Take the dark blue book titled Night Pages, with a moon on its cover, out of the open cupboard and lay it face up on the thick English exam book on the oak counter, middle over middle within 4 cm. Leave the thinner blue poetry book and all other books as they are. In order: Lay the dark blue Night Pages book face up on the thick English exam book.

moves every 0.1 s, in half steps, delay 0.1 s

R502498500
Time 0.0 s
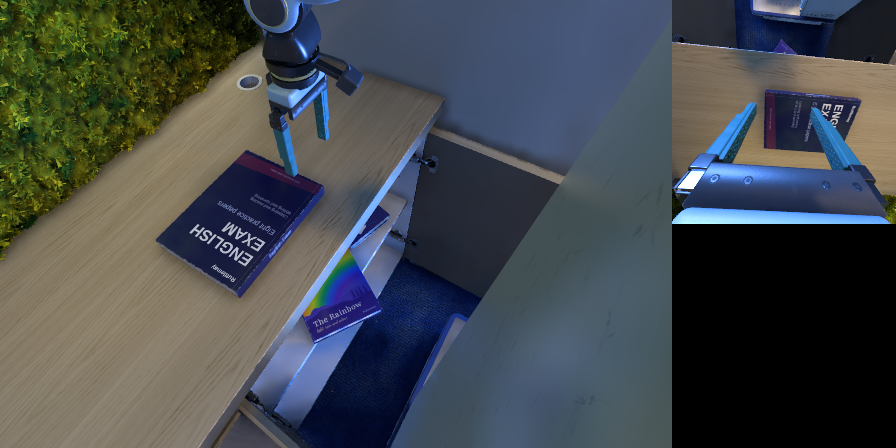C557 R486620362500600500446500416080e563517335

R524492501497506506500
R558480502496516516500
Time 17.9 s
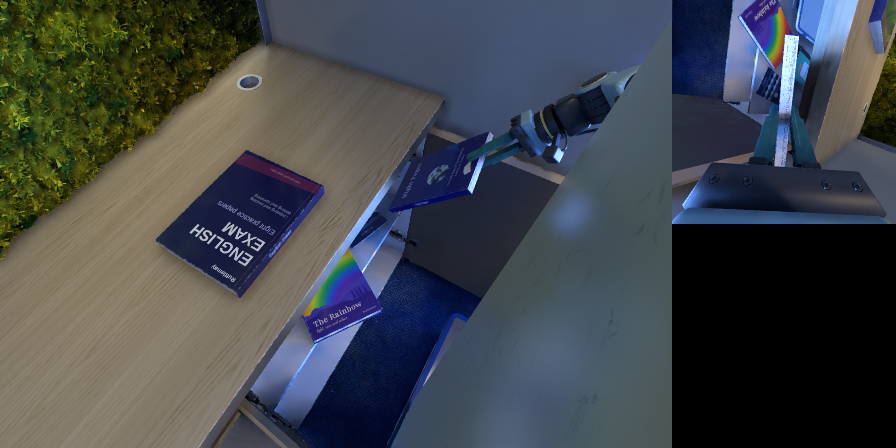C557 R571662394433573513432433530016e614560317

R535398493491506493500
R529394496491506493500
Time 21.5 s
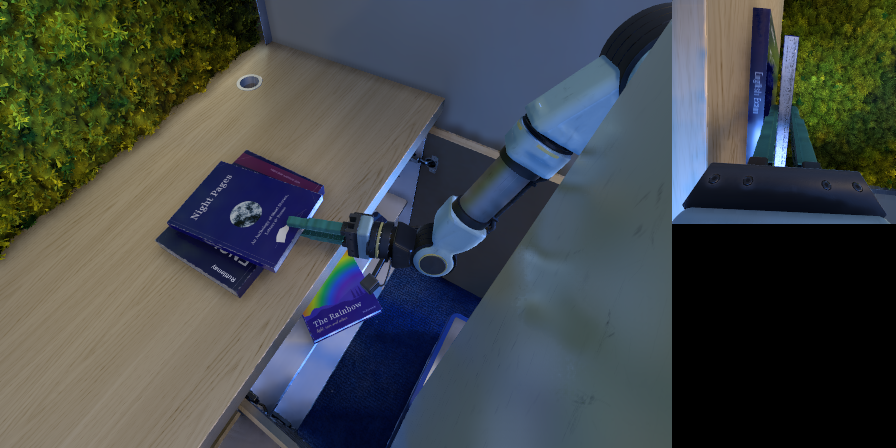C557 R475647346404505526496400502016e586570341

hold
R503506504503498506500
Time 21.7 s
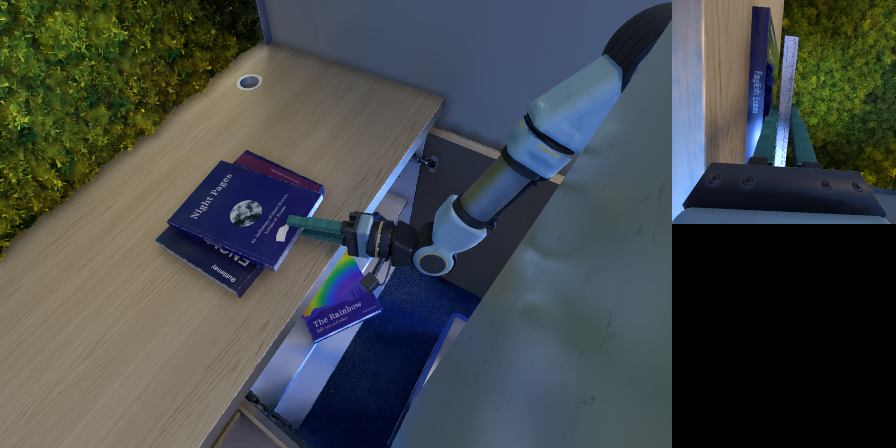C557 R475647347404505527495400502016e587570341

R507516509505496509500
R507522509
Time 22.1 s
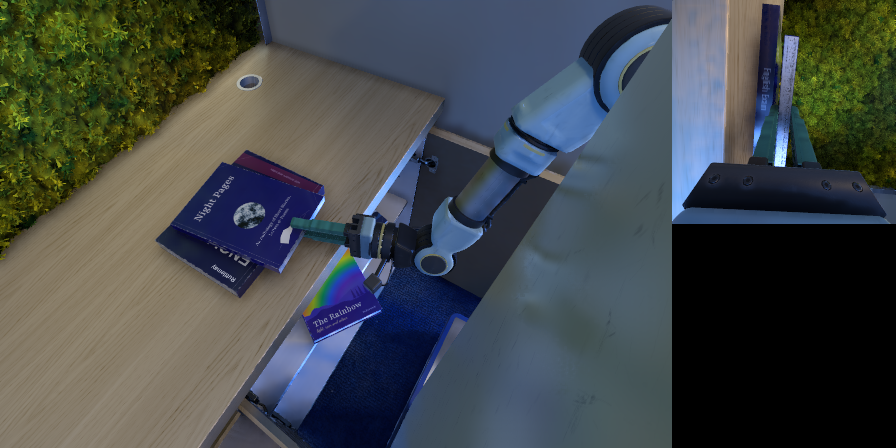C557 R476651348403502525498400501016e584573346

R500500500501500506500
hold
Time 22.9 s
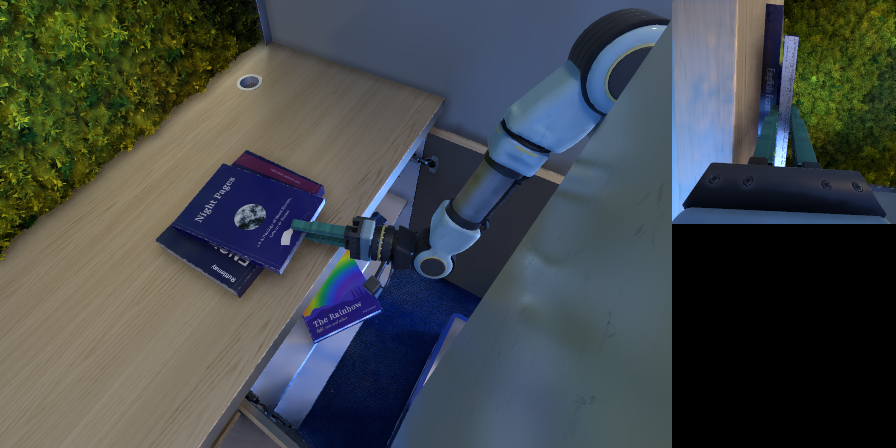C557 R476652348403501525499400500016e582574348

hold
hold
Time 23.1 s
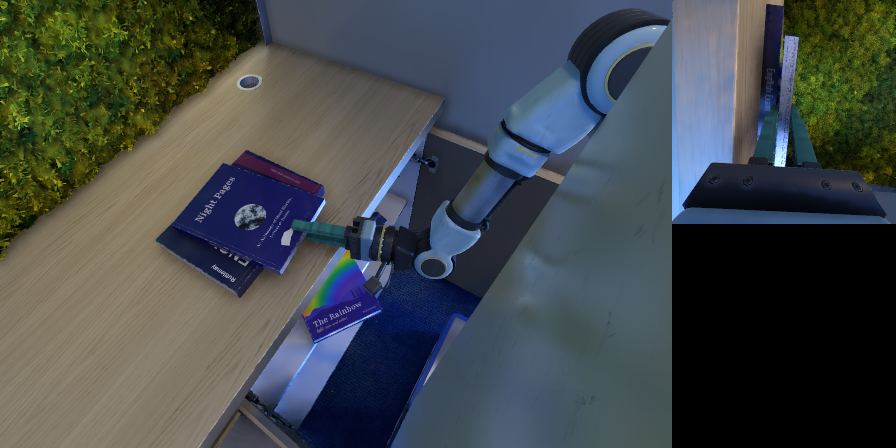C557 R476652348403501525499400500016e582574348

hold
R500496500500500500525
hold
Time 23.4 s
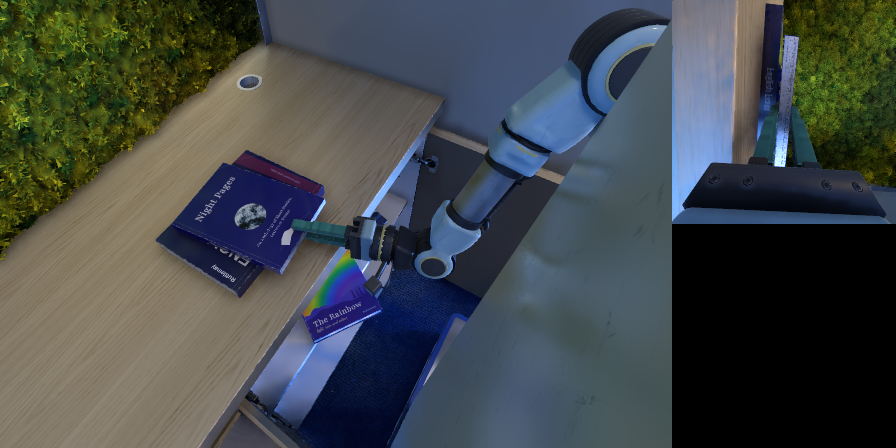C557 R476652348403501525499400500016e582574348

hold
hold
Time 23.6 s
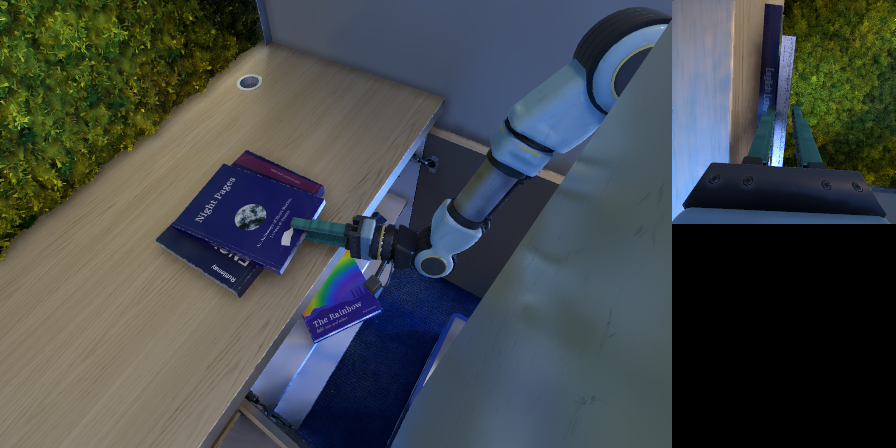C557 R476652348403502525498400500028e583574348

hold
hold
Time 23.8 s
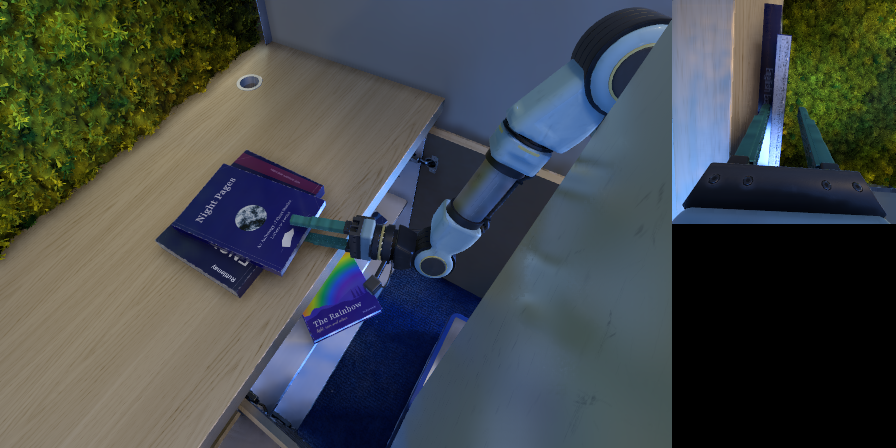C557 R476652348403501525499400500041e582574348

R508498497500492502500
R523498493500478500500
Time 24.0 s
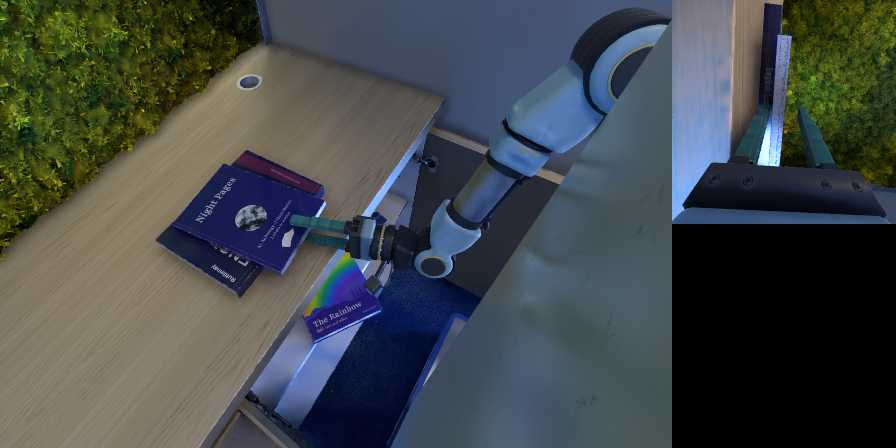C557 R476652348403501525499400500041e582574348

R538500489500468500500
R548500484500464500500
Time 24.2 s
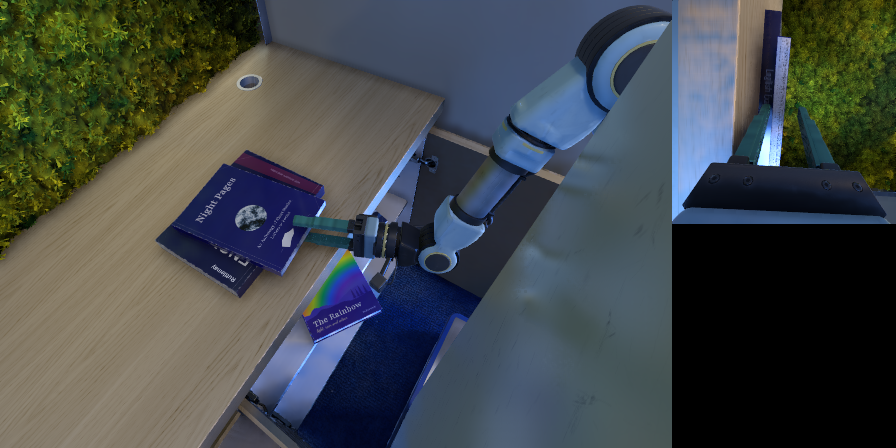C557 R480651347401501515499400500041e588573350

R554494485500462500500
R558486486500462500500
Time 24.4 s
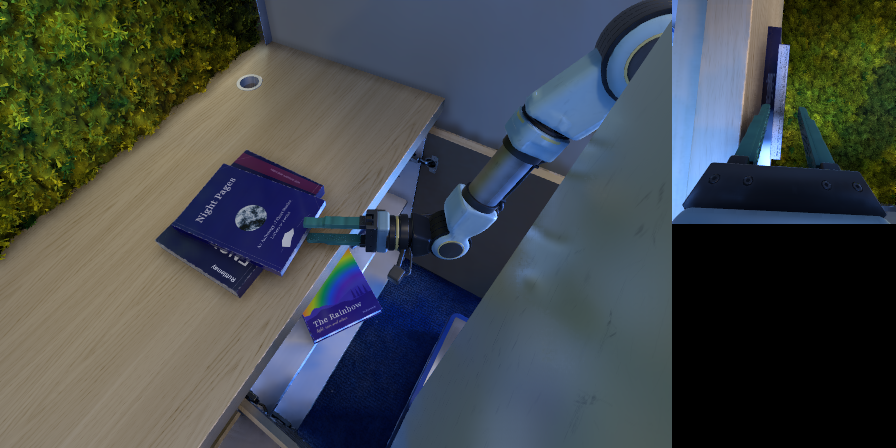C557 R483652346400500505500400500041e591573351

R556470487502466500539
R550452490502472500500
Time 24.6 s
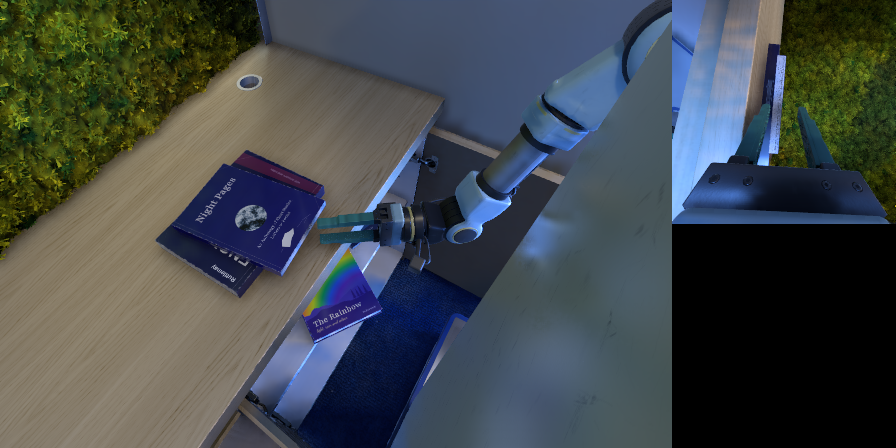C557 R490650344400500491500400500041e597571351

R539438493500476500500
R525430495500482500500
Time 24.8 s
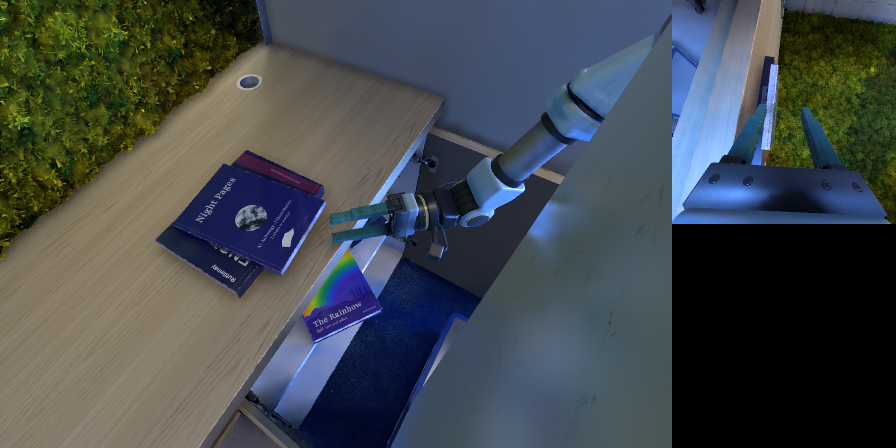C557 R495645343402500480500400500055e603568346

R513442496500488500500
R504470497500494500500
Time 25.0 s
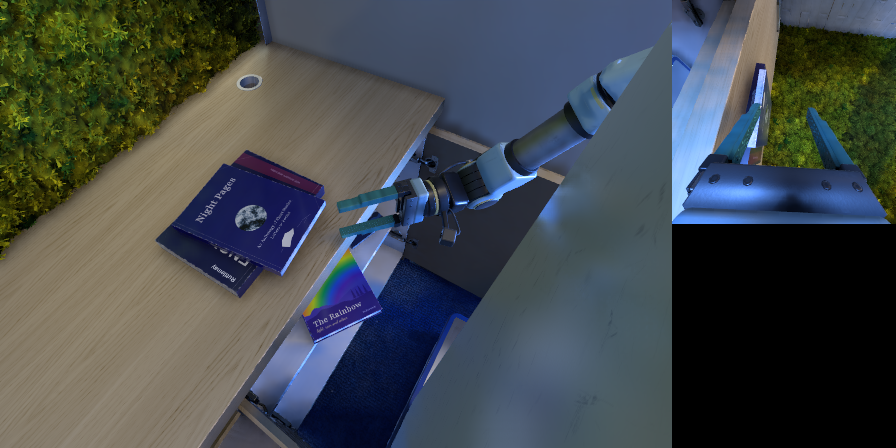C557 R498636342404501472500400499077e608563333

hold
hold
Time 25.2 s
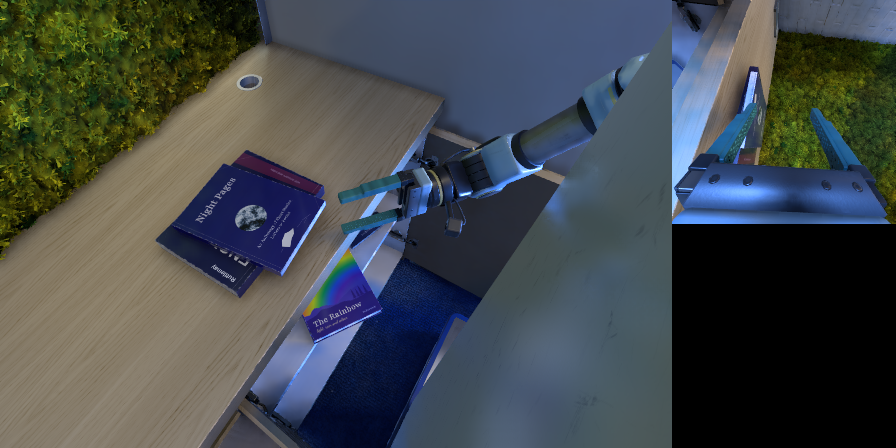C557 R499634342404501471499400500080e608563332

hold
hold
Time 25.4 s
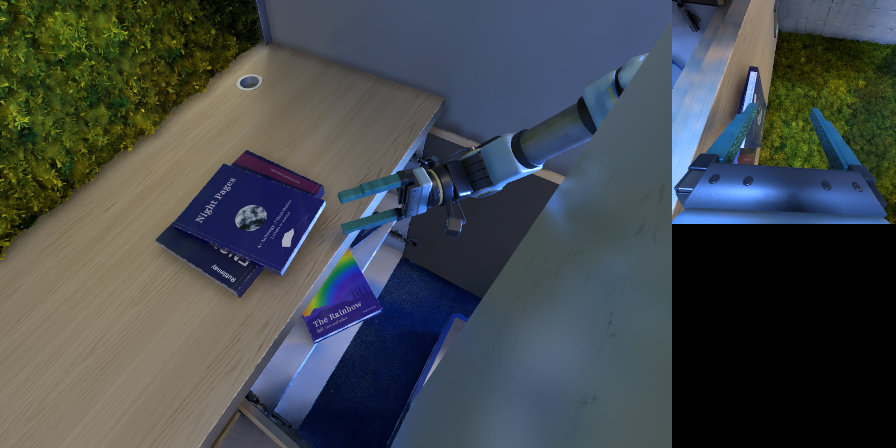C557 R499634342404501471500400500080e608563332

R500500500
hold
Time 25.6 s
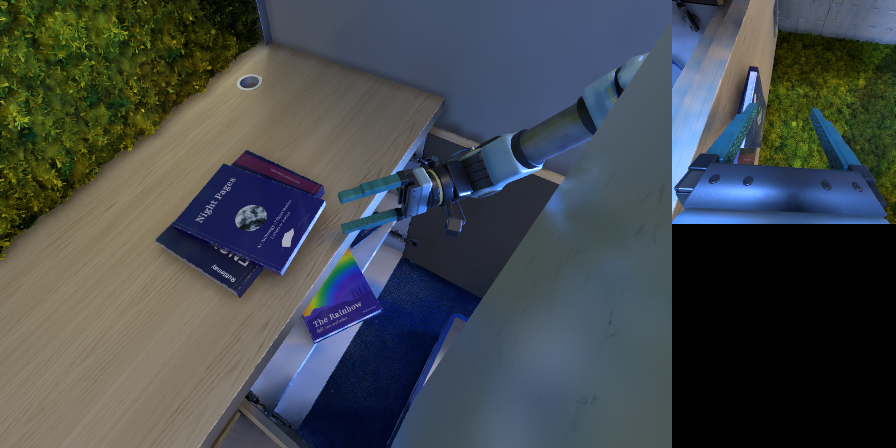C557 R499634342404500471500400500080e608563332

R500500500
hold
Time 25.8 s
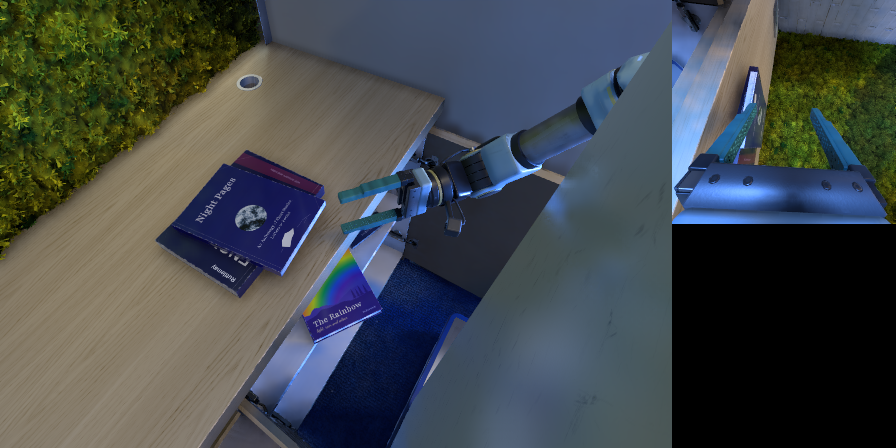C557 R499634342404500471500400500080e608563333

hold
hold
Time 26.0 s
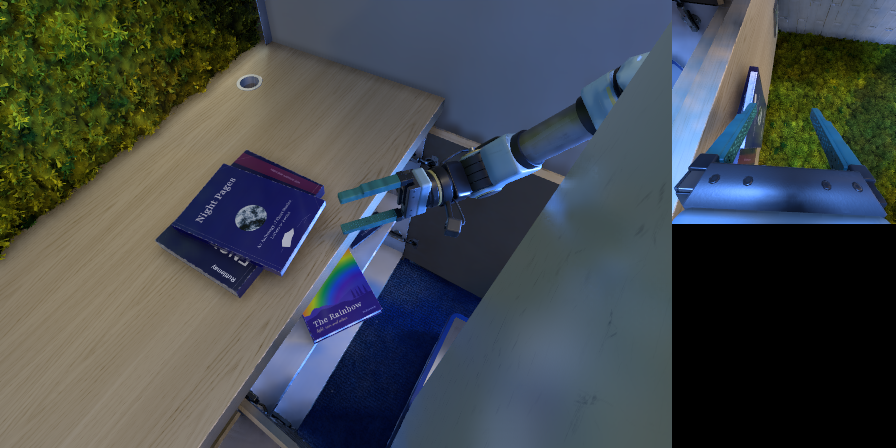C557 R499634342404500471500400500080e608563333

hold
hold
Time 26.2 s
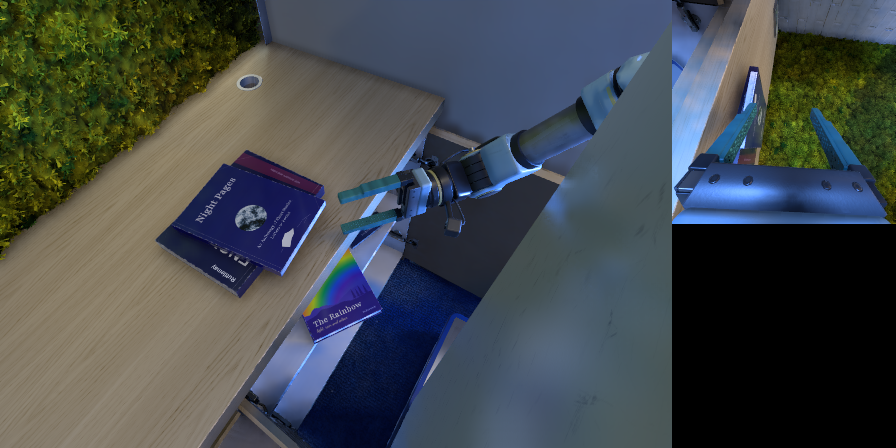C557 R499634342404500471500400500080e608563333

hold
hold
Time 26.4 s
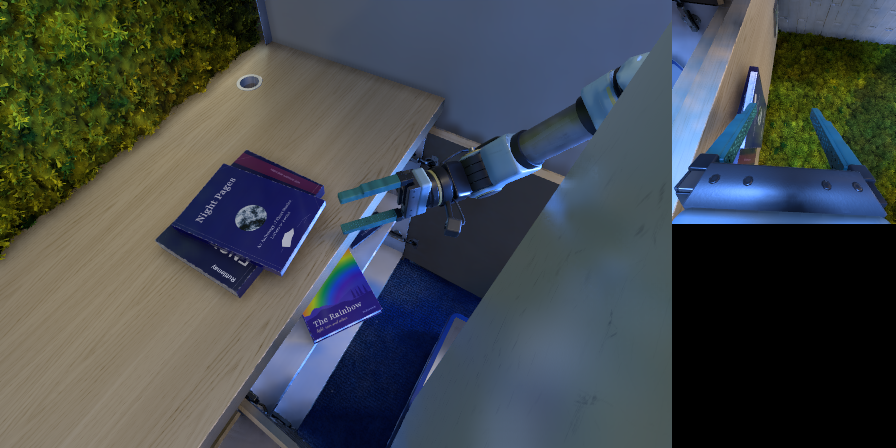C557 R499634342404500471500400500080e608563333

done
